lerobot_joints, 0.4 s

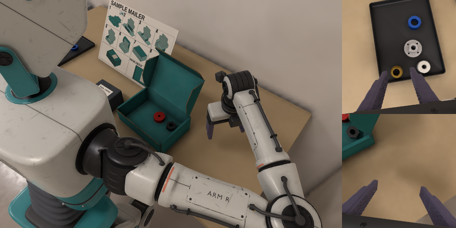R joints 70 84 -61 126 87 -91 1, 382 -364 141, 18 0 -98, 63 -77 11, 100. L joints 102 81 -111 56 109 -71 -41, 451 670 86, 28 -8 -95, -23 -97 2, 52. Torso joints 314. Base. Camera -92 -424 790, 54 31 -78, 49 -87 0
{"right_j1.pos": 69.6, "right_j2.pos": 83.8, "right_j3.pos": -60.7, "right_j4.pos": 125.6, "right_j5.pos": 86.9, "right_j6.pos": -90.7, "right_j7.pos": 0.9, "right_grip.pos": 78, "left_j1.pos": 102.0, "left_j2.pos": 80.8, "left_j3.pos": -111.3, "left_j4.pos": 56.0, "left_j5.pos": 109.0, "left_j6.pos": -70.7, "left_j7.pos": -41.5, "left_grip.pos": 41, "t1.pos": 314.0, "forward.pos": 0.0, "left.pos": 0.0, "turn_left.pos": 0.0}

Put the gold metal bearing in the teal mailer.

{"right_j1.pos": 69.8, "right_j2.pos": 83.7, "right_j3.pos": -60.7, "right_j4.pos": 125.6, "right_j5.pos": 87.1, "right_j6.pos": -90.9, "right_j7.pos": 0.9, "right_grip.pos": 78, "left_j1.pos": 101.8, "left_j2.pos": 79.3, "left_j3.pos": -113.7, "left_j4.pos": 53.4, "left_j5.pos": 110.6, "left_j6.pos": -68.9, "left_j7.pos": -43.3, "left_grip.pos": 41, "t1.pos": 312.8, "forward.pos": 0.0, "left.pos": 0.0, "turn_left.pos": 0.0}
